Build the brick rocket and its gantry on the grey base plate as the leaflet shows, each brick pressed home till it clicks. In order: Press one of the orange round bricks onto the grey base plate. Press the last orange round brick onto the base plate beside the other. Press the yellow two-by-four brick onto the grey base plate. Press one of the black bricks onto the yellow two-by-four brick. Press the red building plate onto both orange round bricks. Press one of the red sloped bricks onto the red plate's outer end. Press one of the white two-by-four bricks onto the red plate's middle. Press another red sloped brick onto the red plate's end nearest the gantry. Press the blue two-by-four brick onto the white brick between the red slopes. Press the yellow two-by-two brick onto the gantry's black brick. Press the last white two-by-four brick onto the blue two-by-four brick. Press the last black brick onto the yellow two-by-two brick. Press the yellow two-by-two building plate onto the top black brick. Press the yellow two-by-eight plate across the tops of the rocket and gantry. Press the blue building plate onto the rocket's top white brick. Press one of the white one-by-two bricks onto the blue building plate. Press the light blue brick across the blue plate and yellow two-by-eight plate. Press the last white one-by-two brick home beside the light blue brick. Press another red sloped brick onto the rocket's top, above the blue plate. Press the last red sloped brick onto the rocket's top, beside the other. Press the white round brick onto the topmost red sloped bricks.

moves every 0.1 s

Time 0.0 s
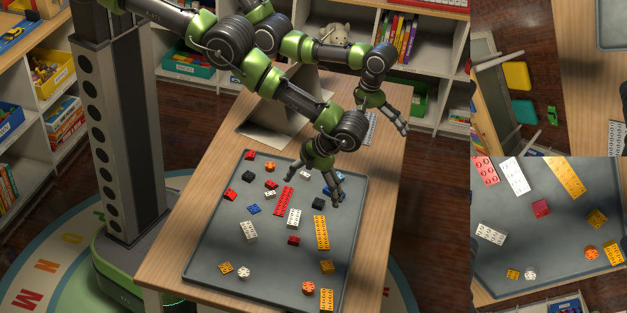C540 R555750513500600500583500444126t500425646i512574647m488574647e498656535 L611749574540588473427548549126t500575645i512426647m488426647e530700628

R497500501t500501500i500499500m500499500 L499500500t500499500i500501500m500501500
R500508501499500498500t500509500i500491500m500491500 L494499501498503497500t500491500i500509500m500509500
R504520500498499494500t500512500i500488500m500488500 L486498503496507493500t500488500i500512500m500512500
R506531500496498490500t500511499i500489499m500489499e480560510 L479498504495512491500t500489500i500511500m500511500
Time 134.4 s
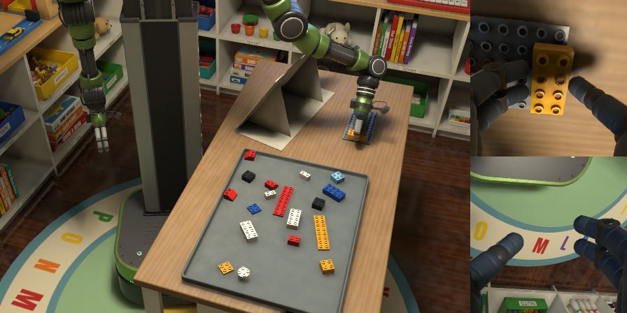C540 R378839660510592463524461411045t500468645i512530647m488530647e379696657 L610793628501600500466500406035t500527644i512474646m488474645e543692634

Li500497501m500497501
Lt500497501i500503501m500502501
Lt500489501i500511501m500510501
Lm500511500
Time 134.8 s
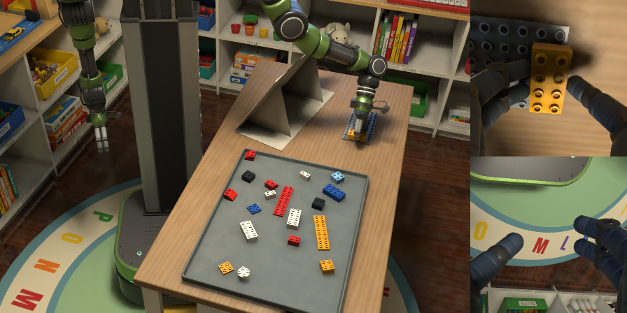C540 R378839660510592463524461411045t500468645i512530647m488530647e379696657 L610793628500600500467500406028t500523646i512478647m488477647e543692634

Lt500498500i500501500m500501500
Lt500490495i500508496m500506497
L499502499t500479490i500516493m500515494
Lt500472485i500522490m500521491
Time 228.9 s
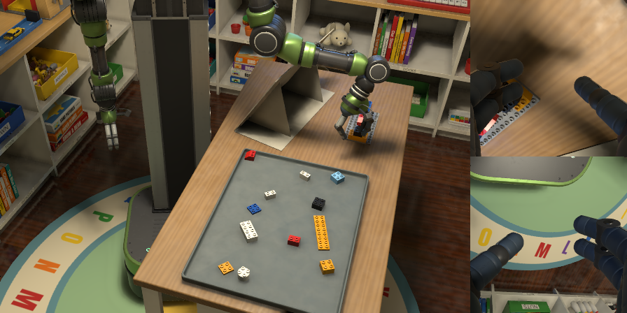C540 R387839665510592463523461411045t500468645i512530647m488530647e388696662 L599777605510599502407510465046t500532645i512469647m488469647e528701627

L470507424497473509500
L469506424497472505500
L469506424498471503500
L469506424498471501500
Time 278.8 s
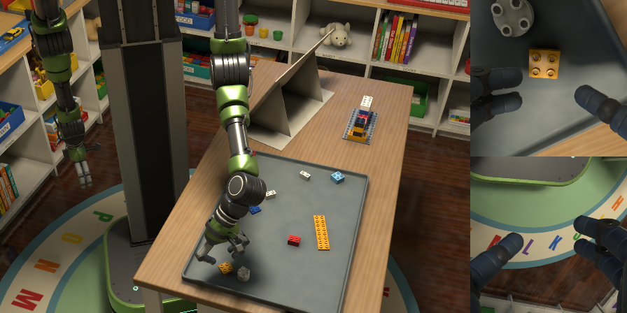C540 R371839612517592465540461417045t500468645i512530647m488530647e372696609 L497789486502600501413502451041t500530630i512471631m488471630e499699572

hold
L500501501
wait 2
L503501501
L505502500500499500500
L506506500
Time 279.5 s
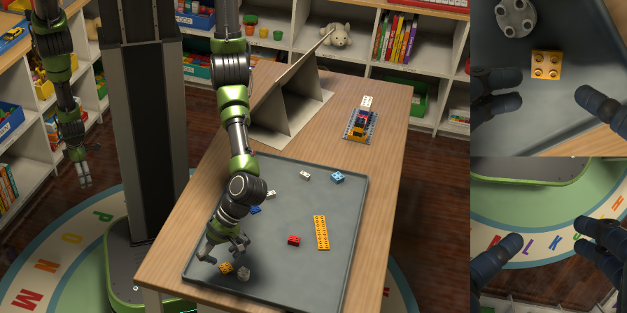C540 R371839612517592465540461417045t500468645i512530647m488530647e372696609 L498789486502600501413502450041t500530630i512471631m488471630e500699573

L505511499500498500500
L503517500
L502520500
L501520500
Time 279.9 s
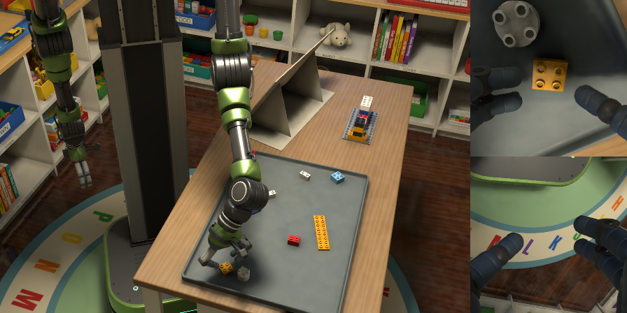C540 R371839612517592465540461417045t500468645i512530647m488530647e372696609 L499794486502600501414502449041t500530630i512471631m488471630e500698570

L500519500t500496500i500504500m500504500
L500515500t500495500i500505500m500505500
L500511500t500495500i500505500m500505500
L500507501t500495500i500505500m500505500
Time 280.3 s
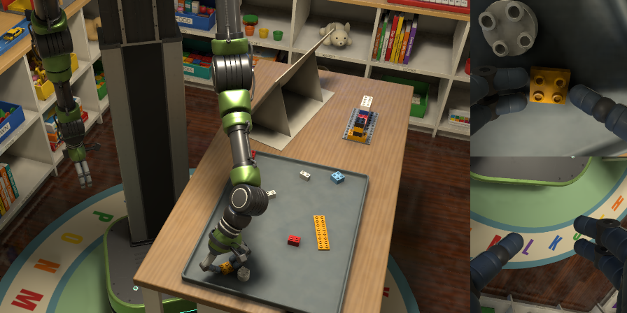C540 R371839612517592465540461417045t500468645i512530647m488530647e372696609 L499799486502600501414502449032t500525630i512476631m488476630e501696566

Lt500495500i500505500m500505500
Lt500495500i500505500m500505500
Lt500499500i500501500m500502500
Lt500498499i500501499
Lt500497498i500502499m500502499
hold
Lt500496498i500503499m500503499
L500501501t500497499
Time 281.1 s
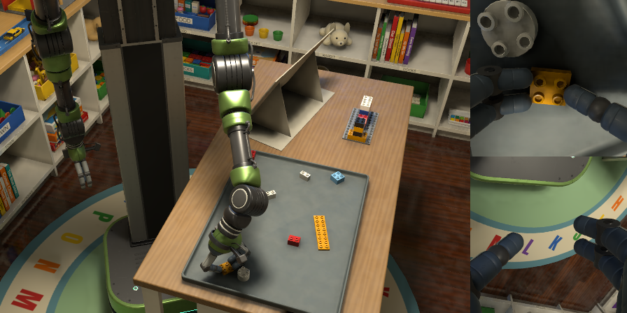C540 R371839612517592465540461417045t500468645i512530647m488530647e372696609 L499799486502600501414502449025t500521629i512479630m488479630e501696566

hold
L500500500
hold
L500500500
Li500503499
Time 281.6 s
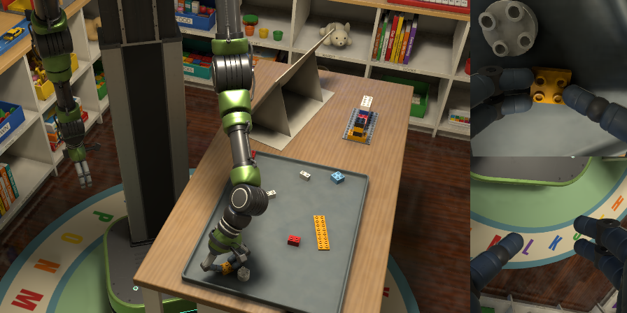C540 R371839612517592465540461417045t500468645i512530647m488530647e372696609 L499798486502600501414502449023t500520628i512480630m488480630e501696566

L500500501t500497499m500503499
L500500501t500497499i500503499
L500499501t500496499i500504499m500503499
L500499500t500495498
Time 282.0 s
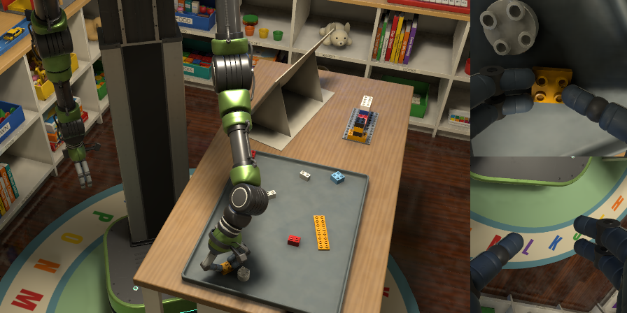C540 R371839612517592465540461417045t500468645i512530647m488530647e372696609 L499798486502600501414502449021t500519628i512481630m488481630e501696566

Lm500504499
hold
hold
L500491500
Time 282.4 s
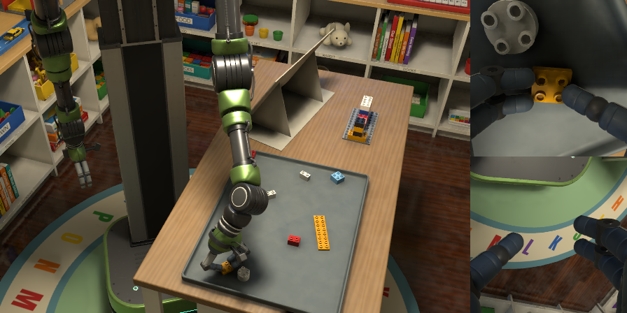C540 R371839612517592465540461417045t500468645i512530647m488530647e372696609 L499798486502600501414502449021t500519629i512481630m488481631e501696567

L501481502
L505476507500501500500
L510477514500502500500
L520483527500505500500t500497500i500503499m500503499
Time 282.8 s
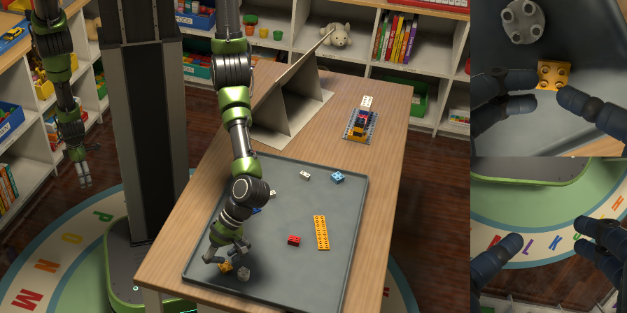C540 R371839612517592465540461417045t500468645i512530647m488530647e372696609 L500791488502600501414502450013t500515627i512484629m488484629e500699573

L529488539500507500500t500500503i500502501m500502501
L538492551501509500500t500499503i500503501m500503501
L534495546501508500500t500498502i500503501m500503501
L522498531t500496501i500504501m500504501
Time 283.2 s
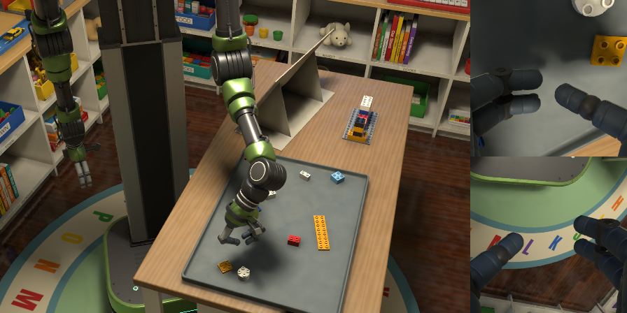C540 R371839612517592465540461417045t500468645i512530647m488530647e372696609 L511787501502600501410502457009t500513629i512487630m488487630e501702585

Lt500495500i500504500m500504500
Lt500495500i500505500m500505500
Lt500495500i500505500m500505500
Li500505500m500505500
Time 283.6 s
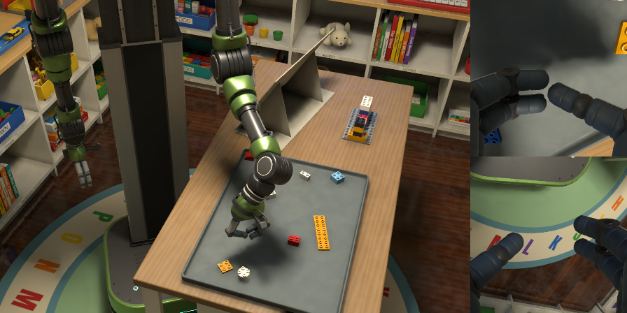C540 R371839612517592465540461417045t500468645i512530647m488530647e372696609 L513787504502600501409502459000t500507629i512492631m488492631e500702587

L498501498t500510500i500492500m500492500
L494501493500499500500t500519500i500482500m500482500
L489502487500498500500t500519500i500482500m500482500
L484502480500497500500t500514500i500485500m500485500
